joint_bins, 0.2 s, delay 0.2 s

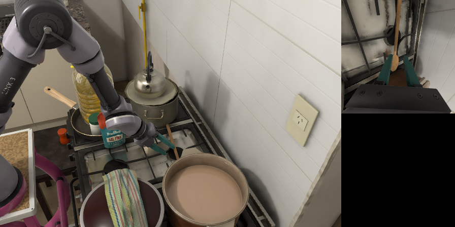R joints 1 33 7 131 -163 31 -113, 789 -81 986, 64 -8 -76, 76 -10 65, 30. Camera 528 -789 1803, 27 71 -65, 94 -35 1

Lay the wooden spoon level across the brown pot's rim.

135 135 135 125 129 134 121 96
